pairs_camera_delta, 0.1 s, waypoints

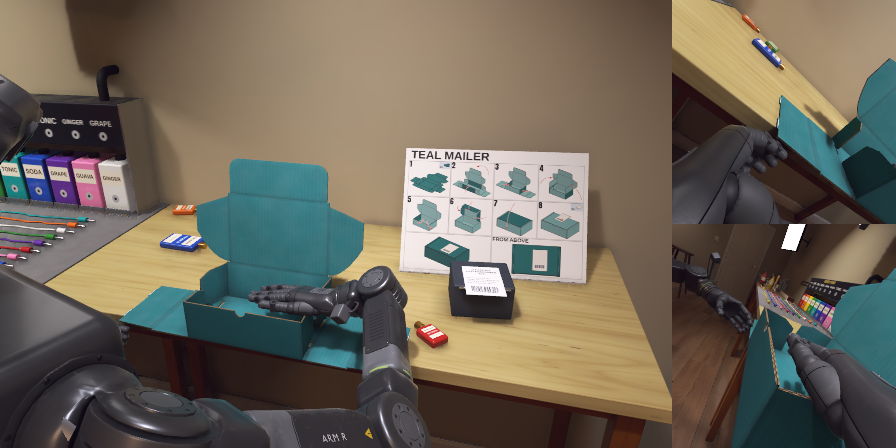R -97 213 996, -47 79 40, -75 -59 29, 25, tips 50 105 75, 26 141 100, 5 150 106, -17 145 97, -40 123 85. L -437 236 1023, 99 13 9, 5 32 -95, 72, tips 15 -5 125, 21 -92 126, 4 -92 125, -13 -91 121, -27 -93 108. Base. Camera 608, -2 -92 -40

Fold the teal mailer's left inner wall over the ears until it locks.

R: position x=-8 y=+11 z=+2 rotation rx=-0.5 ry=-0.5 rz=+1.3 grip=-1 thumb thumb_x=+0 thumb_y=+0 thumb_z=-1 index index_x=+1 index_y=+2 index_z=-3 middle middle_x=+0 middle_y=+3 middle_z=-4 ring ring_x=+0 ring_y=+0 ring_z=+1 little little_x=+0 little_y=+0 little_z=+0 | L: position x=+11 y=-14 z=+20 rotation rx=+0.8 ry=+0.7 rz=+0.8 grip=-3 thumb thumb_x=+0 thumb_y=-1 thumb_z=+0 index index_x=+0 index_y=+2 index_z=+0 middle middle_x=+0 middle_y=+4 middle_z=+0 ring ring_x=+0 ring_y=+3 ring_z=+0 little little_x=+0 little_y=+3 little_z=+1 | base forward=+0 left=+0 turn_left=+0.0
